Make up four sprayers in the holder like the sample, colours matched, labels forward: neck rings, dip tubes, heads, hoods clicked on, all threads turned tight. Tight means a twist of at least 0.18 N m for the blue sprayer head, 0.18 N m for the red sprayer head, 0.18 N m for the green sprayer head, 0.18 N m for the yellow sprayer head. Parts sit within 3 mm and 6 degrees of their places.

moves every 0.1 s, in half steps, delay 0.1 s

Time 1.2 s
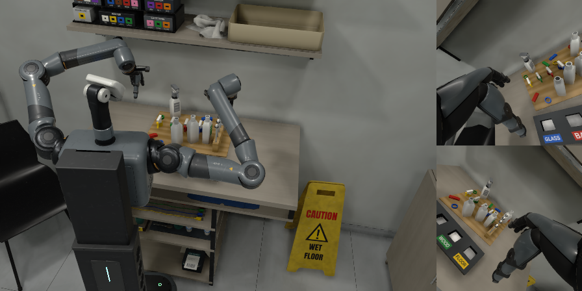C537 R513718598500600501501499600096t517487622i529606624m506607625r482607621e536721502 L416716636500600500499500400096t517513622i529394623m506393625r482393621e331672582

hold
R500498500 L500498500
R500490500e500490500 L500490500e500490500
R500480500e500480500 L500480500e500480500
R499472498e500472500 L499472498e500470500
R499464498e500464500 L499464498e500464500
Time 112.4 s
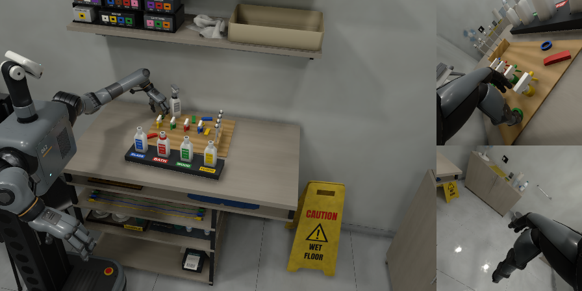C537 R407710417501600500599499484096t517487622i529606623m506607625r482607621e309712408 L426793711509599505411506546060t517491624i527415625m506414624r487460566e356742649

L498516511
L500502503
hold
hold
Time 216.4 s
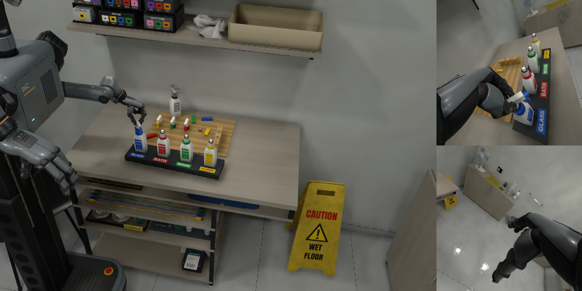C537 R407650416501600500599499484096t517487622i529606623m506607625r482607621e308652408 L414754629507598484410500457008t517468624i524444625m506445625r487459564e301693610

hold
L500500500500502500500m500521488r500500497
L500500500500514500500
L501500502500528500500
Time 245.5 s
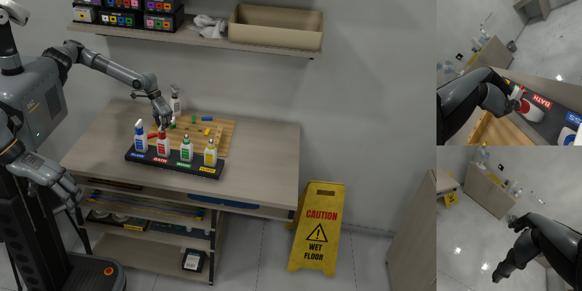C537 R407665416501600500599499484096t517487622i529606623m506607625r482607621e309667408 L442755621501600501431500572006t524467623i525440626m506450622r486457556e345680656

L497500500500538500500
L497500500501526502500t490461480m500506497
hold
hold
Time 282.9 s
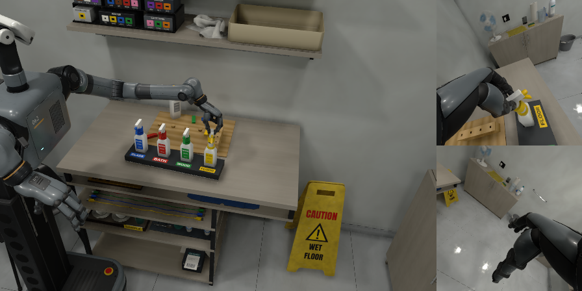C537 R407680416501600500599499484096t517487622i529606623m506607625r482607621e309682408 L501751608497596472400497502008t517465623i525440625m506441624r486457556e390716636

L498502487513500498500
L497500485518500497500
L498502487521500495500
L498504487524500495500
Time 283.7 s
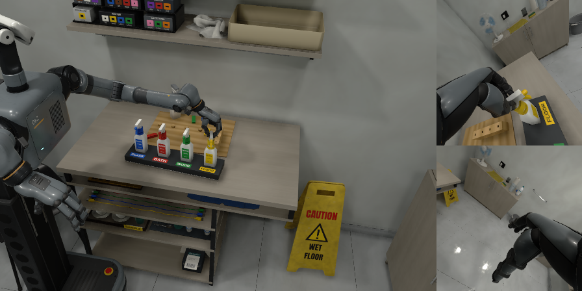C537 R407680416501600500599499484096t517487622i529606623m506607625r482607621e309682408 L501753604501600496400501501008t517465623i525440625m506441624r486457556e391717635

hold
hold
hold
hold
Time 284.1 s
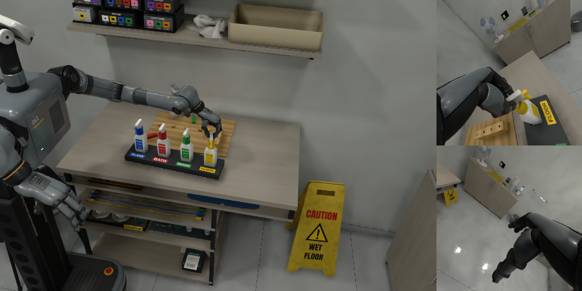C537 R407680416501600500599499484096t517487622i529606623m506607625r482607621e309682408 L501754604502600497400502501008t517465623i525441625m506441624r486457556e390717635

hold
Lt502488496i499507498m500506498
Lt500499500i500501500m500501500
Lt500501500i500499500m500499500
L500502500t500501500i500498500m500498500
Lt500501500i500498500m500498500
Lt500502500i500497500m500497500
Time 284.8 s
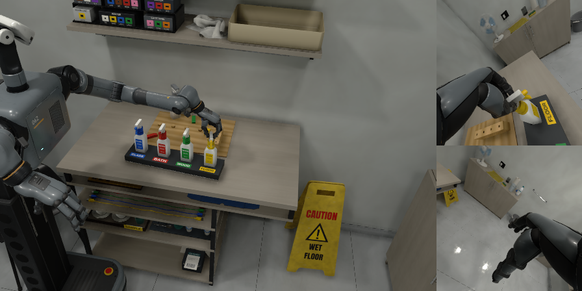C537 R407680416501600500599499484096t517487622i529606623m506607625r482607621e309683408 L501754604502600497400502501013t517468624i525438625m506439625r486457556e390718635

Lt500509500i501492500m500492500r500501504
L500498500t500513500i501487500m500487500r500501505
Lt500517500i502484500m500483500r500501505
Lt500517500i502482500m500482500r500501505
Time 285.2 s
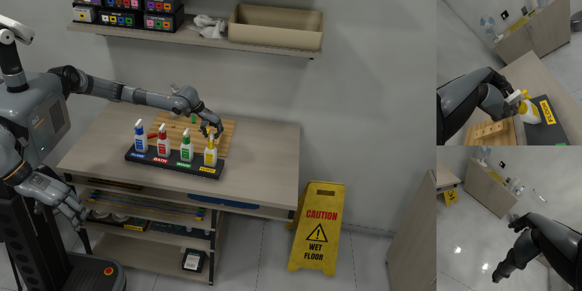C537 R407680416501600500599499484096t517487622i529606623m506607625r482607621e309682408 L501754604502600497400502501032t517478624i526428625m506429625r487458560e390718635

Li501488500r500501505
Lt500507500r500501504
hold
Lr500500501
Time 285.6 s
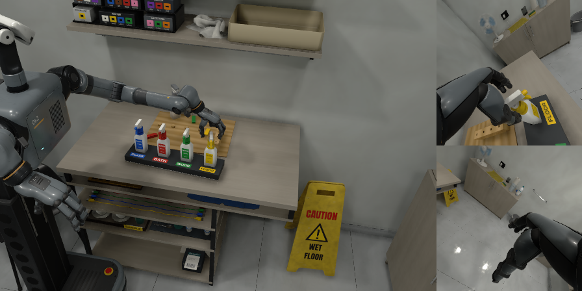C537 R407680416501600500599499484096t517487622i529606623m506607625r482607621e309682408 L501754604502600497400502501062t516492624i527414625m506414625r487460566e390717635

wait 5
L500498503
L499498506
L498500511
L498500518
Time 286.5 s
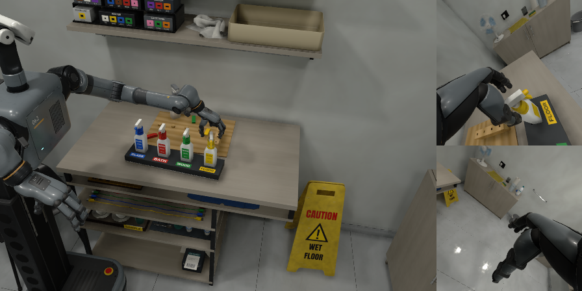C537 R407680416501600500599499484096t517487622i529606623m506607625r482607621e309682408 L500754606502600497400502501062t516493624i527414625m506414625r487460566e390717635

L500498524
L500498527
L499500530
L510500527
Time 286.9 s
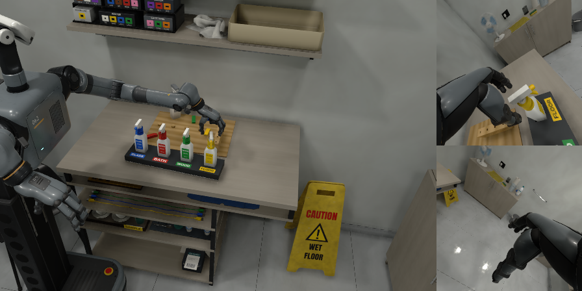C537 R407680416501600500599499484096t517487622i529606623m506607625r482607621e309682408 L500753610502600497400502501062t516493624i527414625m506414625r487460566e389716636

L529498523501498502500
L550498511501496502500
L565502495501494502500
L565500473503494500500
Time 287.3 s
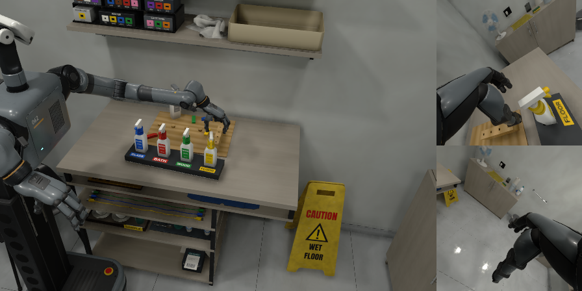C537 R407680417501600500599499484096t517487622i529606623m506607625r482607621e309683408 L510754614500600498400500499062t516493624i527414625m506414625r487460566e397714632

L554498449503496500500
L529498435502496499500
R497500500 L499500430502496499500
L468500442503496500500e488514501
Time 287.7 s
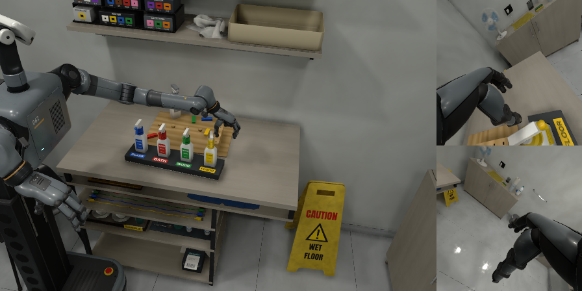C537 R407680416501600500599499484096t517487622i529606623m506607625r482607621e308682408 L517754603500600499400500496062t516493624i527414625m506414625r487460566e405714624

L446500462501494502500e469516522
L435502492
L436502524
L450500551
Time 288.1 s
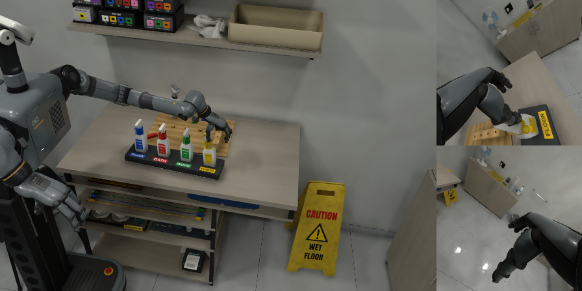C537 R407680416501600500599499484096t517487622i529606623m506607625r482607621e309683408 L506754597500600500400500493061t517491624i527414625m506414625r487460566e399717628

L474500570t500502500
L507500571
L538502564
L562502539
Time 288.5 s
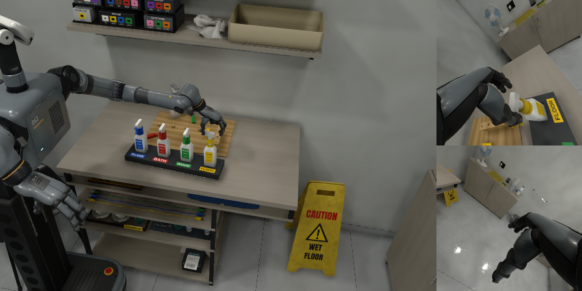C537 R407680417501600500599499484096t517487622i529606623m506607625r482607621e309683408 L503754611500600499400499493063t518494624i527414625m506414625r487460566e392716635

L575500508t499499499
L567500477
L552500448t500498500
L524498431t500497500
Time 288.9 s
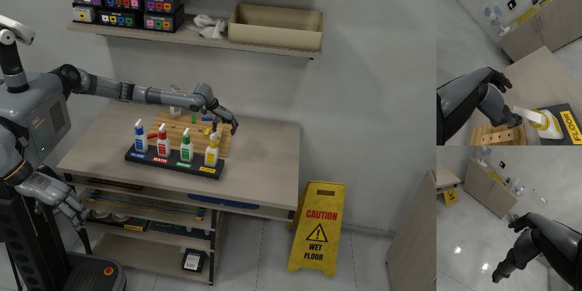C537 R407680417501600500599499484096t517487622i529606623m506607625r482607621e309683408 L518754610499600499400499493064t516495623i527414625m506414625r487460566e406713625

L492498424
L463500438t501498500
L438500458
L428500492t502501501
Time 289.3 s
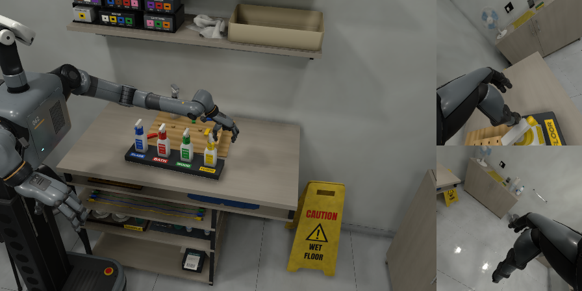C537 R407680416501600500599499484096t517487622i529606623m506607625r482607621e309683408 L514754597499600500400499493060t516491623i527414625m506414625r487460566e405716623

L430502523t501502501e442506549
L449502552t500503500
L474502570t499504500
L507502571
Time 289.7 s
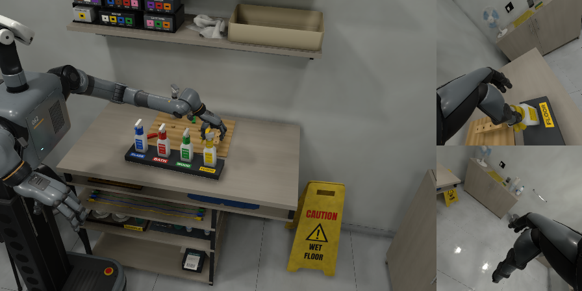C537 R407680416501600500599499484096t517487622i529606623m506607625r482607621e308683408 L501754604500600500400500493061t518492624i527414625m506414625r487460566e394718632

L538502564t499501500
L561500540
L573500509t499498500
L569500476
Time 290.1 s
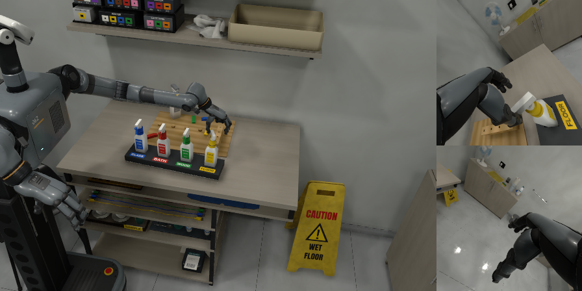C537 R407680417501600500599499484096t517487622i529606623m506607625r482607621e309683408 L510755615499600499400499493064t517495624i527414625m506414625r487460566e396715633

L553500447t500497500
L523500429
L490500424t501497500
L479490444
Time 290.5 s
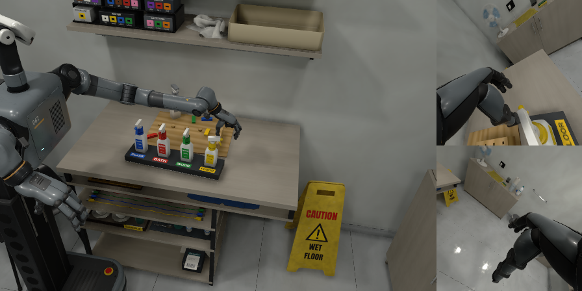C537 R407680416501600500599499484096t517487622i529606623m506607625r482607621e309683408 L518755602499600500400499493060t515491624i527414625m506414625r487460566e406715622

L496474483
L498462511500498500500t501501500
L480462520500494500500t500501500
L454474518500490500500
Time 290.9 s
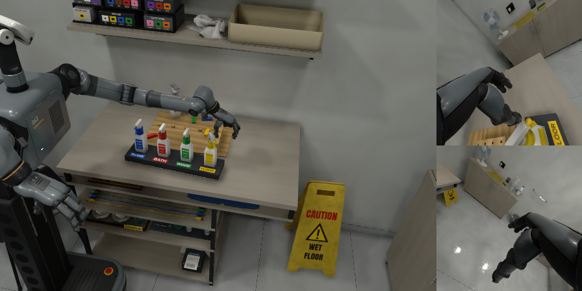C537 R407680416501600500599499484096t517487622i529606623m506607625r482607621e308683408 L516749600500600500400500492061t517492624i527414625m506414625r487460566e406714623

L434490518500488500500
L431502517500490500500e447512543
L443508514500492500500
L467506509498494501500
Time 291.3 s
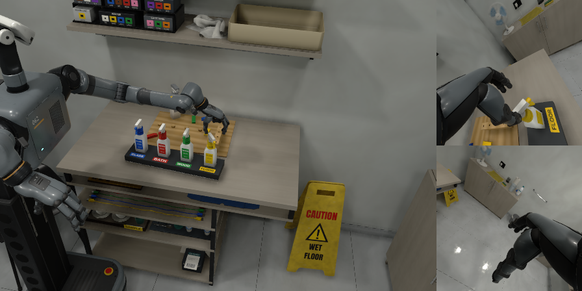C537 R407680416501600500599499484096t517487622i529606623m506607625r482607621e309683408 L503747604500600500401500484062t517492624i527414625m506414625r487460566e397716631

L488504504
L498502501501500502500
hold
hold
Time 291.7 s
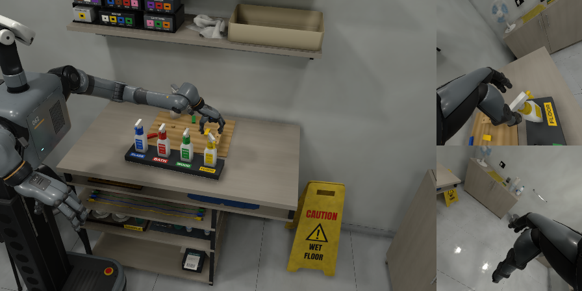C537 R407680416501600500599499484096t517487622i529606623m506607625r482607621e309683408 L500748605500600500402500483062t517492624i527414625m506414625r487460566e393717634

L499500498
hold
hold
hold
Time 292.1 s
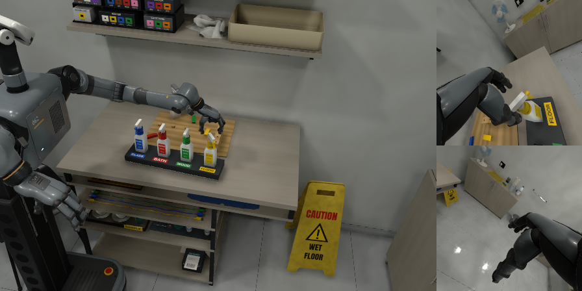C537 R407680416501600500599499484096t517487622i529606623m506607625r482607621e309683408 L500748605500600500402500483062t517492624i527414625m506414625r487460566e393717633

hold
L500502500500492500500t500497500i500502500m500503500
L500502500500484500500t500496500i500504500m500505500
L499506498500478500500t500496500m500505500
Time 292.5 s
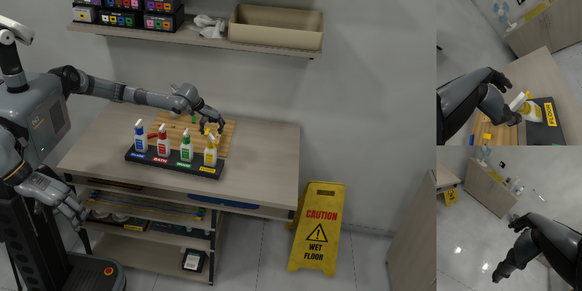C537 R407680416501600500599499484096t517487622i529606623m506607625r482607621e309683408 L500748605500600500402500479060t517491624i527415625m506415625r487460566e393717633

L499510498500478500500t500496500i500504500m500505500
L500516497500478500500t500496500i500504500m500505500
L500522497500480500500t500496500i500505500m500505500
L500522500500488500500t500496500i500505500m500505500
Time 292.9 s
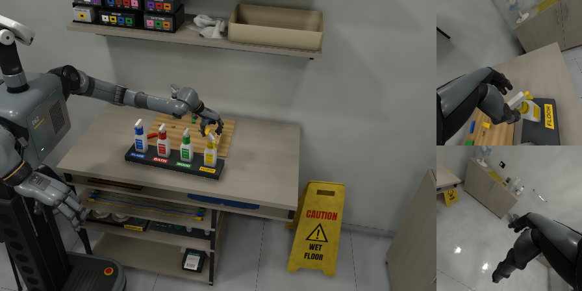C537 R407680416501600500599499484096t517487622i529606623m506607625r482607621e309683408 L500752604500600500408500462048t517486624i526421625m506423625r487460566e395720629

L500520500t500496500i500505500m500505500
L498514501500498500500t500496500i499505500m500505500
L498508501t500496500i499506500m500505500
L500502500t500496500i499506500m500505500
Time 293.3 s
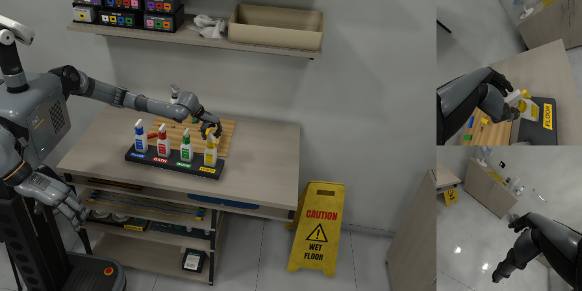C537 R407680416501600500599499484096t517487622i529606623m506607625r482607621e309683408 L500755604500600500409500459038t517482624i526426625m506428625r487460566e395721629

Lt500496500i499506500m500505500
Lt500495500i499506500m500505500
L500500500t500495500i499506500m500505500
Lt500495500i499506500m500505500
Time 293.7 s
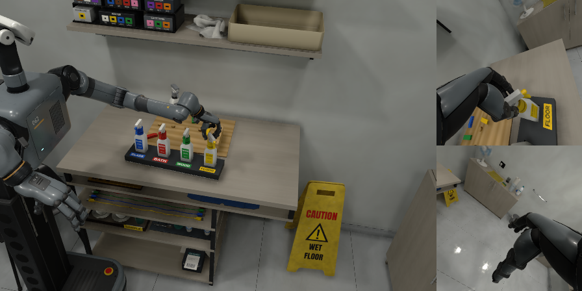C537 R407680416501600500599499484096t517487622i529606623m506607625r482607621e309683408 L500755604500600500409500459027t517477624i525434625m506434625r487460566e395721628

Lt500495500i499506500m500505500
Lt500495500i499507500m500505500
Lt500494500i499507500m500505500
Lt500494500i499507500m500505500
